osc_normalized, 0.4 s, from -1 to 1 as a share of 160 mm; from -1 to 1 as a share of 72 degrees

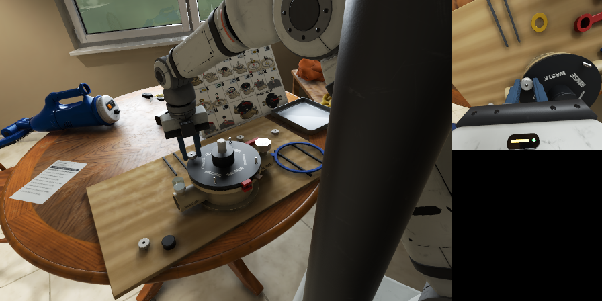R 183 576 130, 0 0 -100, 79 -61 0, 26. Base. Camera -214 145 529, 64 51 -57, 56 -82 -10

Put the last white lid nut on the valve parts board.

[-0.003, 0.004, 0.001, 0.001, -0.004, 0.628, 0.75, 0.000, 0.000, 0.000]
